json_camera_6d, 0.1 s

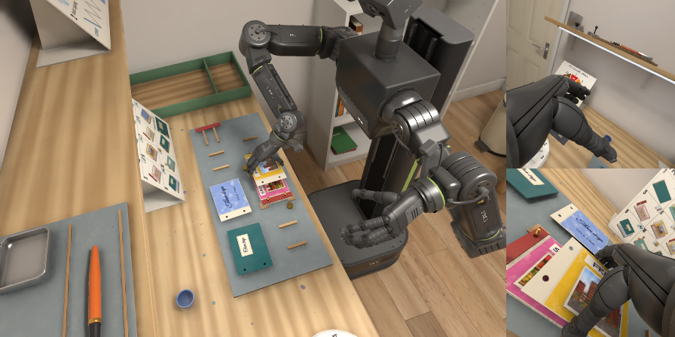R 45 2 1167, 7 66 75, -95 28 -16, 81, tips 13 -18 99, 18 97 99, 3 97 101, -10 97 99, -23 88 85. L 181 80 618, -82 6 57, 40 -67 63, 81, tips 13 10 103, 18 -89 104, 3 -90 105, -11 -90 102, -24 -88 86. Base. Camera 946, -7 -64 -76
{"right": {"position": [0.045, 0.002, 1.167], "rotation": [0.313, 0.701, -0.641, -0.947, 0.280, -0.157], "gripper": 0.081, "thumb": [0.013, -0.018, 0.099], "index": [0.018, 0.097, 0.099], "middle": [0.003, 0.097, 0.101], "ring": [-0.010, 0.097, 0.099], "little": [-0.023, 0.088, 0.085]}, "left": {"position": [0.181, 0.080, 0.618], "rotation": [-0.418, -0.741, -0.525, 0.395, -0.669, 0.630], "gripper": 0.081, "thumb": [0.013, 0.010, 0.103], "index": [0.018, -0.089, 0.104], "middle": [0.003, -0.090, 0.105], "ring": [-0.011, -0.090, 0.102], "little": [-0.024, -0.088, 0.086]}, "base": [0.000, 0.000, 0.000]}

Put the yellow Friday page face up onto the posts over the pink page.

{"right": {"position": [0.055, 0.029, 1.147], "rotation": [0.304, 0.696, -0.650, -0.950, 0.273, -0.152], "gripper": 0.081, "thumb": [0.013, -0.017, 0.100], "index": [0.018, 0.095, 0.100], "middle": [0.003, 0.095, 0.102], "ring": [-0.010, 0.095, 0.099], "little": [-0.024, 0.090, 0.084]}, "left": {"position": [0.181, 0.080, 0.618], "rotation": [-0.417, -0.741, -0.526, 0.396, -0.669, 0.629], "gripper": 0.081, "thumb": [0.013, 0.010, 0.103], "index": [0.018, -0.089, 0.104], "middle": [0.003, -0.089, 0.105], "ring": [-0.011, -0.090, 0.102], "little": [-0.024, -0.088, 0.086]}, "base": [0.000, 0.000, 0.000]}
